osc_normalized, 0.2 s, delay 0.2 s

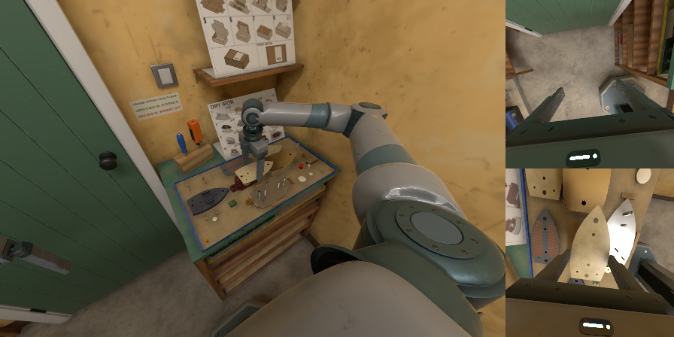R 545 -333 113, 1 0 -100, -100 2 -1, 93. L 496 344 143, 0 0 -100, 0 -100 0, 128. Base. Head -34 44. Camera 123 -46 621, 59 -40 -70, -56 -83 0

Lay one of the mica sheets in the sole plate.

[-0.004, -0.009, -0.052, 0.000, 0.000, 0.000, -0.38, 0.002, 0.000, -0.001, 0.000, 0.000, 0.000, -1.00, 0.000, 0.000, 0.000, 0.000, 0.000]
